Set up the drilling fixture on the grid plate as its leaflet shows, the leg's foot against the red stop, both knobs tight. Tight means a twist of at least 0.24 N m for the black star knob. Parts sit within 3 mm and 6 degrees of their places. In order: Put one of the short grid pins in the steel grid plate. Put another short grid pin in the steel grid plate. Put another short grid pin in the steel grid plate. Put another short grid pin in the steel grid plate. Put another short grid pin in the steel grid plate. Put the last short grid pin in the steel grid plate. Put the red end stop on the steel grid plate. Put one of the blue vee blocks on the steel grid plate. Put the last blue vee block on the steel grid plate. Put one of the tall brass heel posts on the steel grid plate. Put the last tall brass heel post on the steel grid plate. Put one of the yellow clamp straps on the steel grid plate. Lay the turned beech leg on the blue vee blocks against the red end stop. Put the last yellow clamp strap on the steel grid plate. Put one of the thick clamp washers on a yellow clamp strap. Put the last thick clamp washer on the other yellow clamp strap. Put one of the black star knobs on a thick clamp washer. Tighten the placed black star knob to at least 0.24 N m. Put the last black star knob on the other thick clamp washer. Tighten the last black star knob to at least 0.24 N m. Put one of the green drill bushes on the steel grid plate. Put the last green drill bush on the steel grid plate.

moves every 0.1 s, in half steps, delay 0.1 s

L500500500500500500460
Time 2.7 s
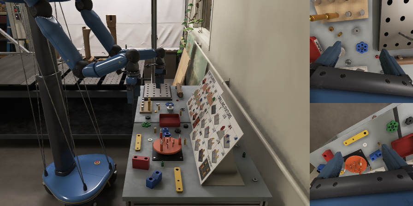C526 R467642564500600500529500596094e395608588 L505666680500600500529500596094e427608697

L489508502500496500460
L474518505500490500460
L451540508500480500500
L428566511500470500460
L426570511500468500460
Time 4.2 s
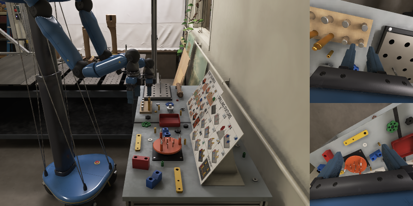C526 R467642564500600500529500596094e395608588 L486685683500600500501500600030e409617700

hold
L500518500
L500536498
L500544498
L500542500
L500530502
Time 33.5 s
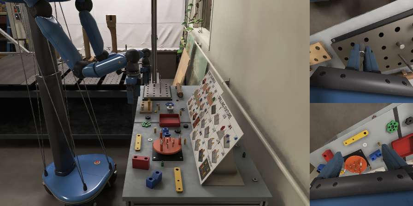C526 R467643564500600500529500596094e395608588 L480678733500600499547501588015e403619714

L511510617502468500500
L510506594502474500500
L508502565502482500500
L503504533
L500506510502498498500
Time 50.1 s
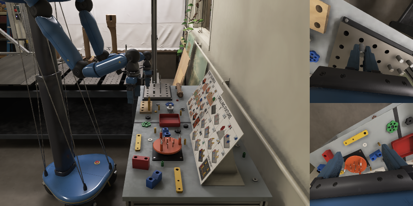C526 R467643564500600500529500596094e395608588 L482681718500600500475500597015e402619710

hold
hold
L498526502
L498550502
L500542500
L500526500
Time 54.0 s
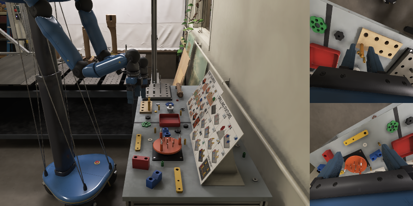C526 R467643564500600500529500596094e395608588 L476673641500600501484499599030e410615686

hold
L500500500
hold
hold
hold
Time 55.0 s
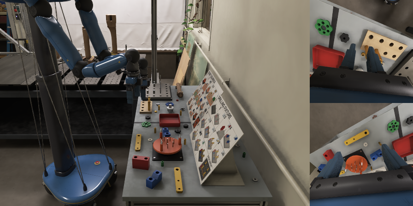C526 R467642561500600499530500595094e395608584 L476673637500600499485501599030e412614682

B518480482
B522476479
B524473476
B526470474
B528468472
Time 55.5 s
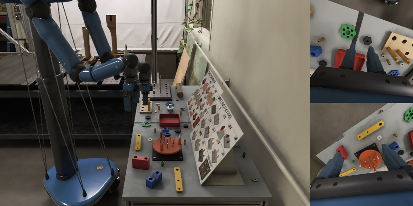C526 R466643535500600500538500593094e396608563 L481673610500600500493500600030e421614659

L498498500 B530467470
B531465469
B531464468
B531465468
B531466469
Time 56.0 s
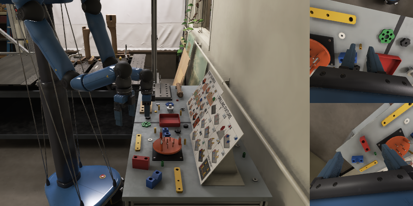C526 R460643498500600500549500587094e394608534 L484673570500600500505500600030e430614626

B529466471
B527468473
B525472474
B523475477
B520478480
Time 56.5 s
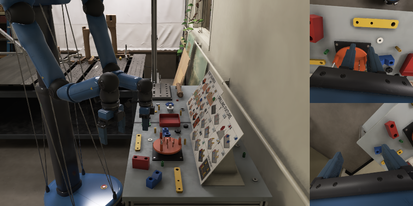C526 R450643464500600500558500582094e389608508 L482673534500600500516500599030e434614596

B517482484
B513486487
B509490491
B504495495
hold
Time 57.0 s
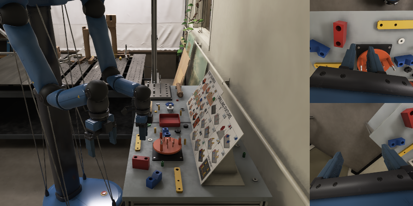C526 R445643449500600500562500579094e386608498 L480673517500600500521500598030e435614583

hold
hold
hold
hold
hold
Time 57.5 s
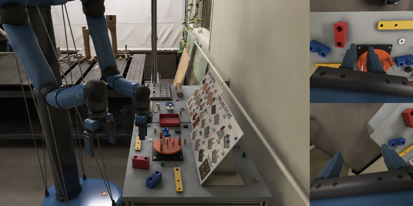C526 R445642450500600500562500579094e386608498 L480673518500600500521500598030e435614584

hold
hold
hold
R500500502 L500500502
R500510500e500510500 L500510500e500510500
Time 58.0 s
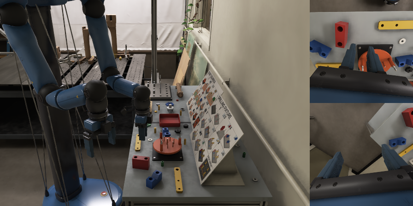C526 R444642450500600500562500579094e386608498 L480673517500600500521500598030e435614584

R500526500e500526500 L500526500e500528500
R500540500e500540500 L500540500e500540500
R500544498e500542500 L500544500e500542500
R500540500e500540500 L500540500e500540500
R500530502e500536500 L500530500e500536500
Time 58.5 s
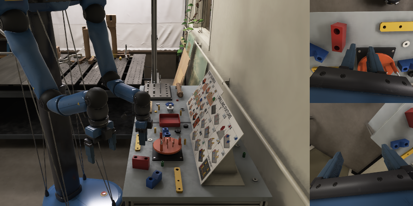C526 R445652449500600500562500579094e386617498 L480682517500600500521500598030e435624584

R500514502e500520500 Le500520500
hold
hold
hold
hold
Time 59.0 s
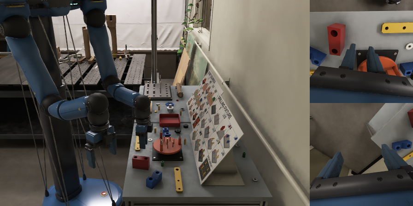C526 R445655450500600500562500579094e386620498 L480685517500600500521500598030e435627584

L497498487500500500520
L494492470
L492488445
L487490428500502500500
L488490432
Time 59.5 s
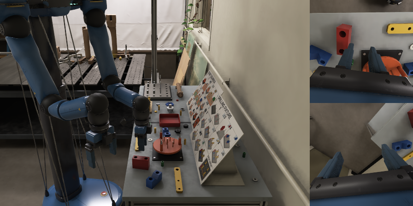C526 R445655450500600500562500579094e386620498 L479683508500600500521500598050e438622575

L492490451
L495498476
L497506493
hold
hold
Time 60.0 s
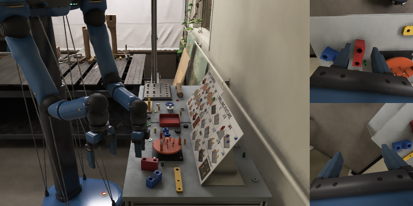C526 R445655450500600500562500579094e386620498 L477683499500600500522500598050e439619569

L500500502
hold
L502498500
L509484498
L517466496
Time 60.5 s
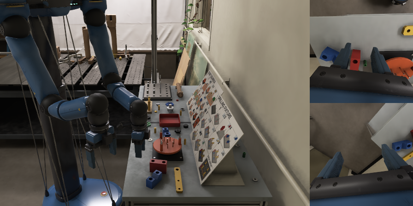C526 R445655449500600500562500579094e386620498 L477683499500600500522500598050e439619569

L531438490
L542418487
L540430486
L529454490502498500500
L513478495
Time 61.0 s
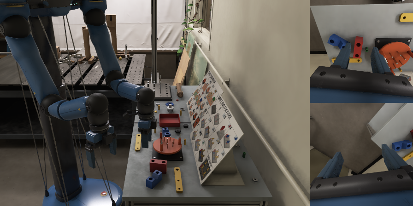C526 R445655450500600500562500579094e386620498 L486666496500600500522500598050e445613564

hold
L500498502
hold
L500500502
R500508500e500510500 L500510500e500510500
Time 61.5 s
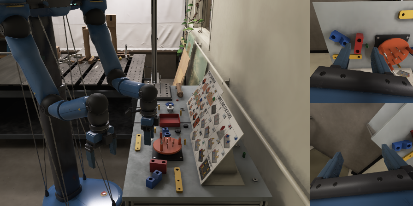C526 R444655450500600500562500579094e386620498 L488664496500600500521500598050e446612564

R500524500e500526500 L500524500e500526500
R500540500e500538500 L500538500e500538500
R500548500e498542502 L500548500e500542500
R500548500e498542502 L500550500e500542500
R500544500e500542500 L500544500e500540500
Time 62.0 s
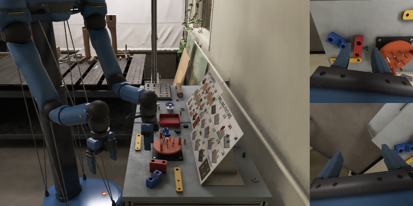C526 R445664450500600500562500579094e386630498 L488674496500600501521499598050e446622564

R498540500e500540500 L500540500e500540500
R498540502e500540500 L500538500e500540500
R500536502e500540500 L500534500e500540500
R500524500e502536498 L500522500e500538500
L500508500
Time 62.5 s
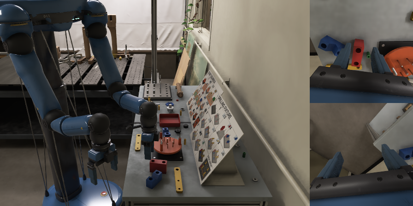C526 R444676450500600500562500579094e386641498 L488685496500600500521500598050e446633564

R500498500
hold
hold
hold
L515496495
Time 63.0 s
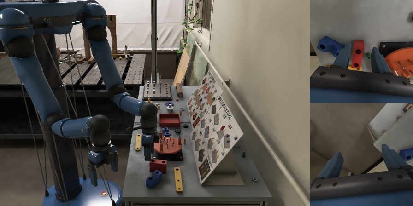C526 R444676450500600500562500579094e386641498 L488685496500600500521500598050e446633564

L535490489500498502500
L547484484
L547486484498498500500
L530494492
L509504498
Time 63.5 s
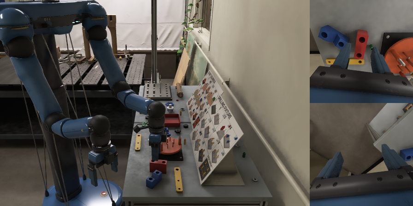C526 R445676449500600500562500579094e386641498 L498683493500600500519500598050e453625559

L500504500
hold
hold
hold
L500520500
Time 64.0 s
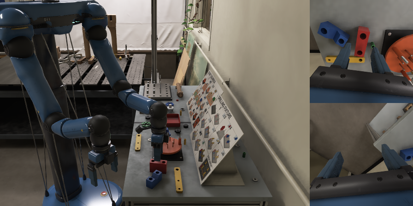C526 R444676449500600500562500579094e386641498 L498683493500600500519501598050e453625559

L500540500
L498546500
L498544500
L500532500
L500516500
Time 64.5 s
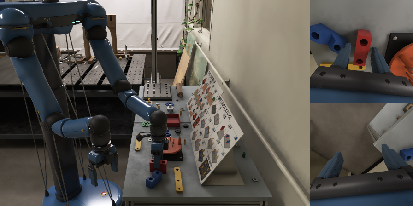C526 R445676449500600500562500579094e386641498 L498694492500600500519500598050e453624558

L500506500
hold
hold
L500498502502500500460
L500500502502500500460
L500500500500500500460
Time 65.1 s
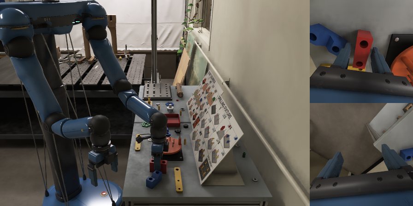C526 R444676450500600500562500579094e386641498 L498695493500600500519500598050e454624557

hold
L500498500500500500466
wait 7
L500496500
hold
hold
L498468500
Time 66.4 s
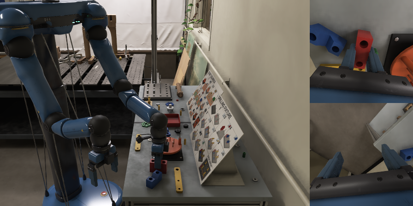C526 R445676449500600500562500579094e386641498 L498695493499600500519500598030e454624557

L498438500
L498430500
L499428506
L504422529500502500500
L511420554498502498500
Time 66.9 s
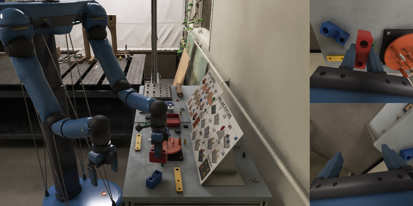C526 R444676449500600500562500579094e386641498 L498676495500600500520500598030e453627560

L514424568492502492500
L514430575485504486500
L519448592481504484500
L523472611484504480500
L525488622488506481500
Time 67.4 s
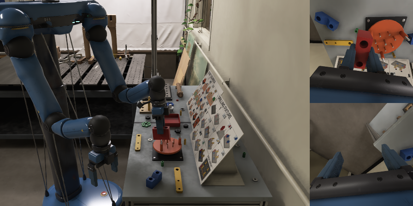C526 R445676449500600500562500579094e386641498 L503661518513598486524511596030e448641578

L524492624492506482500
L524494626498504483500
L523496628503504484500
L523500630505504487500
L521506629508502492500
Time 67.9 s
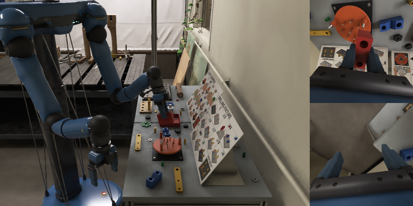C526 R445676449500600500562500579094e386641498 L510660553527595482530509595030e439651599

L521510629512502492500
L521512631513504495500
L521512631513504497500
L521514631515502499500
L519514629514502501500
